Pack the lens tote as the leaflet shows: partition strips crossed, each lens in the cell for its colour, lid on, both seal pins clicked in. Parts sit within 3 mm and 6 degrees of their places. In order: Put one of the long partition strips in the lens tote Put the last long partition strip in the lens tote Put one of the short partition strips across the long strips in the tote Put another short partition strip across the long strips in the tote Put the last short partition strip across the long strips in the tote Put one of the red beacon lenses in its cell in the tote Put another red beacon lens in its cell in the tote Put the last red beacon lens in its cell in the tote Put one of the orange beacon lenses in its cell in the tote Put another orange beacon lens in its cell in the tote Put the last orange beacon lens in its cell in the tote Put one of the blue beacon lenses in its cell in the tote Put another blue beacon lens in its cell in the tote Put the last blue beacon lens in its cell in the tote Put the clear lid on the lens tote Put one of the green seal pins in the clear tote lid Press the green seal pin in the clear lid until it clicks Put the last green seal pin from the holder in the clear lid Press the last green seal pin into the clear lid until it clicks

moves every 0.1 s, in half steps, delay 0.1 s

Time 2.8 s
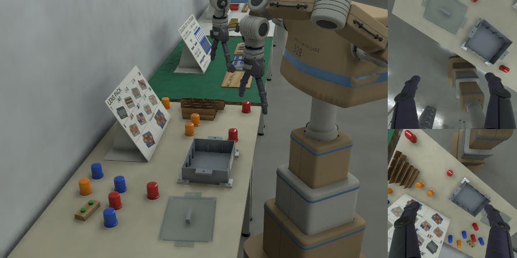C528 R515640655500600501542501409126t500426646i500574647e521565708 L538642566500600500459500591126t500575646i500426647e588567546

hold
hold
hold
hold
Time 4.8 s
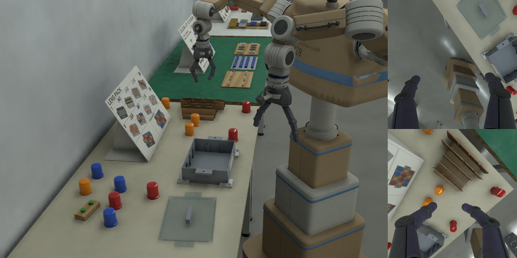C528 R497682725501600499583500556043t500464646i500523647e534597760 L552656545500600500431500572126t500575646i500426647e602570528

R477554605503430504500t500512500i500492500e523546525
R477554605501430503500t500513500i500494500e517534515
R476556602501430503500t500513500i500496500e506524505
R478558594503434504500t500507499i500498499e496520498 Le495504502
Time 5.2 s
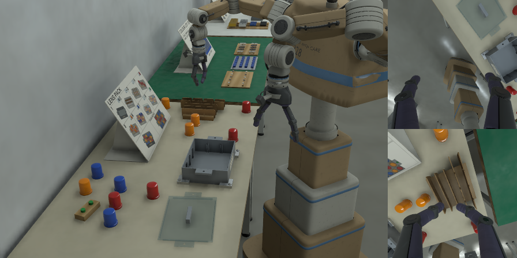C528 R492694746502600499547500588018t500480646i500514647e538605764 L552656545500600500431500572126t500575646i500426647e602570528

R483564572503448504500t500507497i500487495e486520488
R488570550503464504500t500504500i500499500
R493564526501482503500t500506498i500491497 L505498498
R497552510501492503500t500511496i500486493
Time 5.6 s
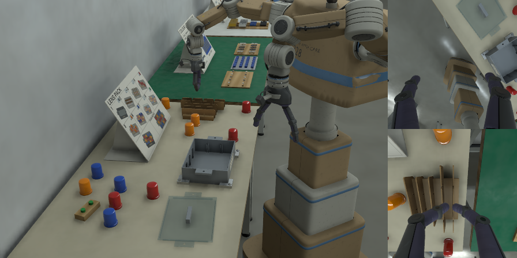C528 R490709758501600500521500598005t500487645i500508645e535608761 L551656545500600500431500572126t500575646i500426647e602571528

R500534500t500500501i500504501
R501518498
hold
R501498498
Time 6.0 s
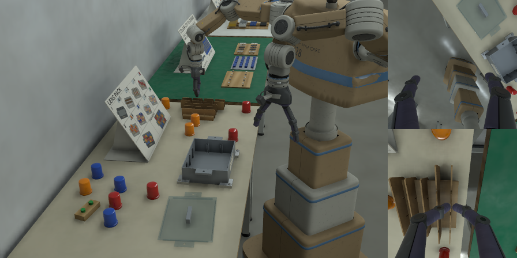C528 R489714758501600500520500598007t500487646i500511646e533610759 L552656545500600500431500572126t500575646i500426647e602571528

hold
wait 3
R504494497
R505492496 L505496498
hold
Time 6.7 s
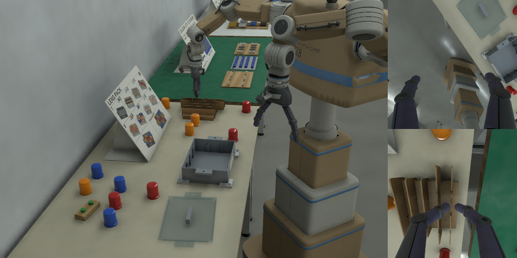C528 R489714757500600500520500598009t500487646i500512646e533610760 L552656545500600500431500572126t500575646i500426647e602571528

hold
R504496500
hold
R503502499
R505520498
R505534498499498502500
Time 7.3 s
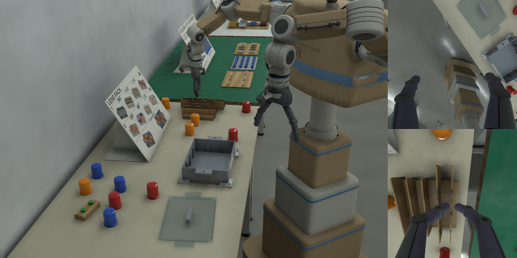C528 R489715757500600500520500598009t500487646i500512646e533610759 L552656545500600500431500572126t500575646i500426647e602570528

R504534500
R503522499 L504498500
R503508499502500501500
hold
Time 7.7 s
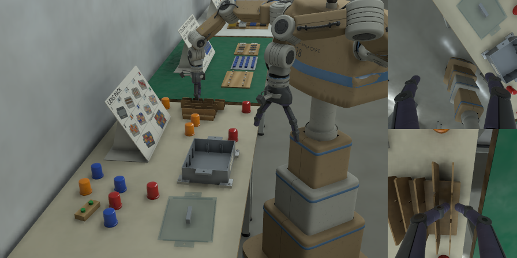C528 R490721757500600500519500598009t500487646i500512646e531613757 L552656545500600500431500572126t500575646i500426647e602570528

hold
R503496499t500505500i500496500
hold
Rt500505500i500496500
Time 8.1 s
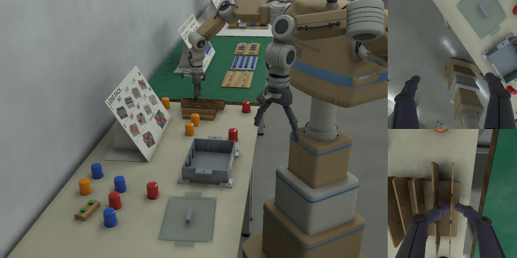C528 R490721757500600500519500598005t500489646i500511646e531613757 L552656545500600500431500572126t500575646i500426647e602570528

Rt500505500i500496500
Rt500502499i500498499
Rt500512494i500483491
R504494500t500521487i500469480
R503482499t500527483i500463474
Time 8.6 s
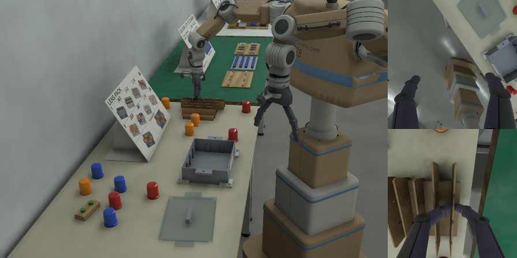C528 R490721757500600500519500598000t500493646i500508646e531613757 L552656545500600500431500572126t500575646i500426647e602570528

R503466499t500525484
R503450499
R504444497
R504452497
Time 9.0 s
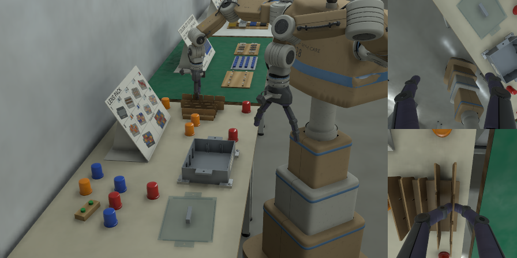C528 R490714757499600500519500598000t500494645i500507645e535610761 L552656545500600500431500572126t500575646i500426647e602570528

R503468499
R503482499
hold
hold
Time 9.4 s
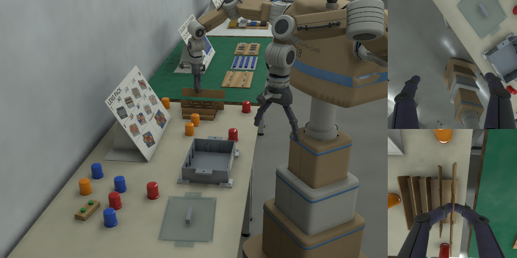C528 R490709757500600500519500598000t500494645i500507645e536609762 L552656545500600500431500572126t500575646i500426647e602571528

R506484476500506500500
R511474449500514500500
R514476417499522497500
R515486393499528497500
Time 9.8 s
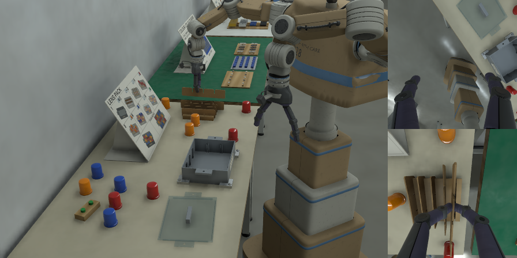C528 R491706751500600500525500597000t500494645i500507645e536608762 L552656545500600500431500572126t500575646i500426647e602570528

R517492380499532497500
R519494381499532497500
R520496380499532497500
R520496380499534497500
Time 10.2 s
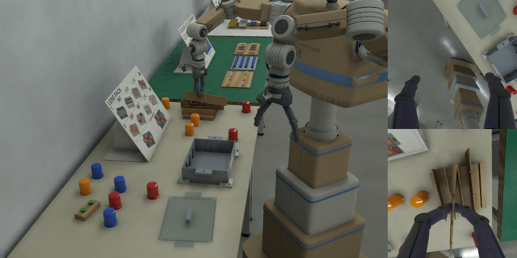C528 R494705727501600501545499589000t500494645i500507645e528608755 L552656545500600500431500572126t500575646i500426647e602570528

R519496381499534497500
R516496382499532497500
R518496379501532498500
R520496380501534498500
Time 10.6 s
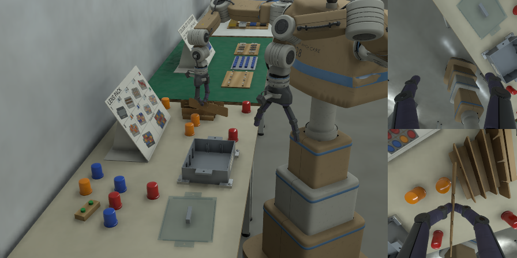C528 R497705703503600501564498577000t500494645i500507645e518609741 L552656545500600500431500572126t500575646i500426647e602570528

R519496381498534499500
R517496380498534499500
R518496383501532498500
R520496380501532498500
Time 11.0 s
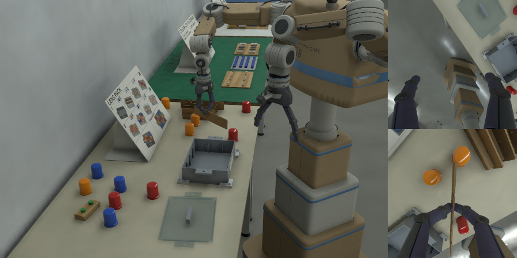C528 R500705679504600500580497559000t500494645i500507645e510611722 L552656545500600500431500572126t500575646i500426647e602570528

R518496379501532498500
R518496383501532498500e495506385
R519498381501534498500e504494380
R518496383500532500500e512494382
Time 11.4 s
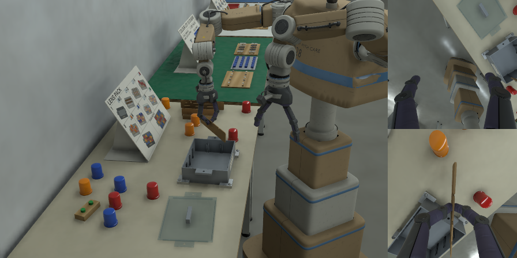C528 R504705654506600501592494539000t500494645i500507645e509612698 L552656544500600500431500572126t500575646i500426647e602570528

R516496387500530500500e521498385
R515496393501530498500e532496386
R513496410500526500500
R513496423500522500500
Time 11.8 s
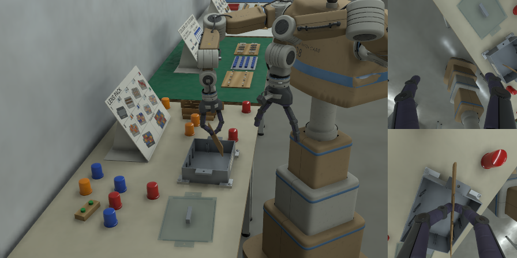C528 R507705631507600501598493518000t500494645i500507645e514611675 L552656544500600500431500572126t500575646i500426647e602570528

R510498446500516500500
R506498463500510500500
R504498484
R503496495499502502500
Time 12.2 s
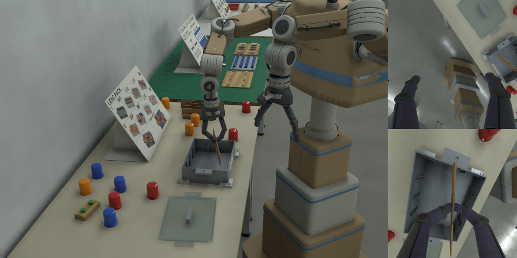C528 R508705620507600501599493508000t500494645i500507645e519613666 L552656544500600500431500572126t500575646i500426647e602570528

hold
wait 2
R503498504
hold
R503500508
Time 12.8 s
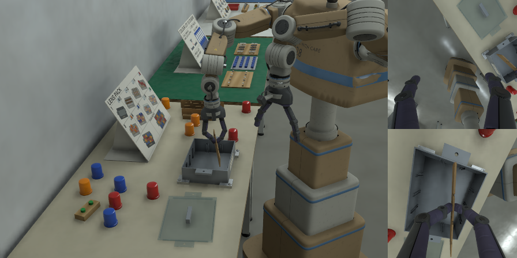C528 R508705619507600501599493508000t500494645i500507645e519613666 L552656544500600500431500572126t500575646i500426647e602570528

hold
hold
hold
R502518505500502500500
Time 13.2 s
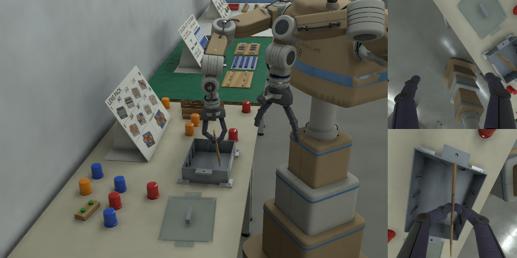C528 R508705620507600500599493508000t500494645i500507645e519613667 L552656544500600500431500572126t500575646i500426647e602570528

R503534506497506501500
R506528505497516501500
R507508504499526502500
R510500503500530500500
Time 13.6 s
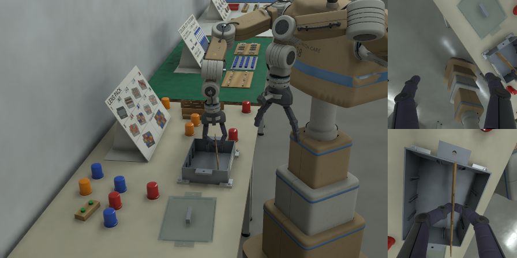C528 R509710620506600499600494497000t500494645i500507645e519617667 L552656544500600500431500572126t500575646i500426647e602570528

R509498505500526500500
R507498504500520500500
R504498505500512500500
R504496505500506500500
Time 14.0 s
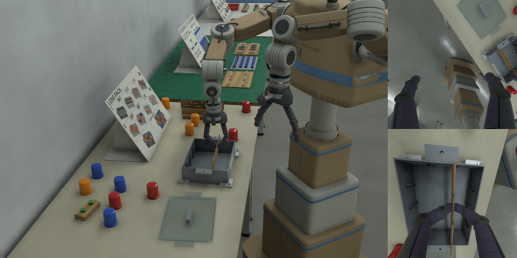C528 R510711620506600498598494483000t500494645i500507645e518618669 L552656544500600500431500572126t500575646i500426647e602570528

R503496504
R503496504500502500500
hold
hold
